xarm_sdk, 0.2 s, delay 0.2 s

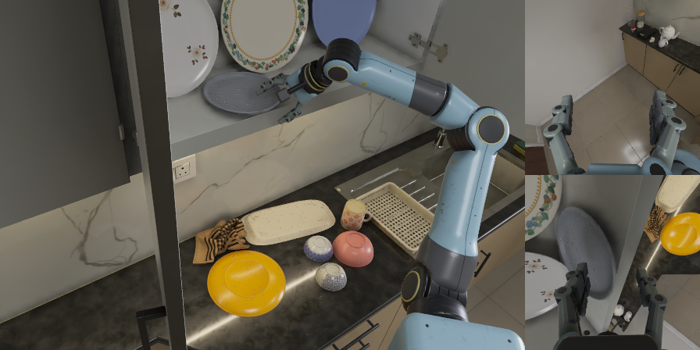R 419 -570 666, 58 -32 -75, -65 36 -66, 70. L 248 497 691, 80 24 -55, 13 -96 -23, 104. Camera 332 326 1228, 8 -75 -66, -98 -17 7
right.set_servo_cartesian([418.9, -570.3, 666.1, -138.5, 0.1, -119.0])
right.set_gripper_position(573)
left.set_servo_cartesian([248.4, 496.6, 691.4, -157.3, -53.1, -10.7])
left.set_gripper_position(850)

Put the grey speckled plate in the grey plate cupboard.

right.set_servo_cartesian([395.6, -554.6, 689.4, -136.1, 0.2, -117.3])
left.set_servo_cartesian([248.2, 496.3, 691.5, -157.2, -53.1, -10.7])
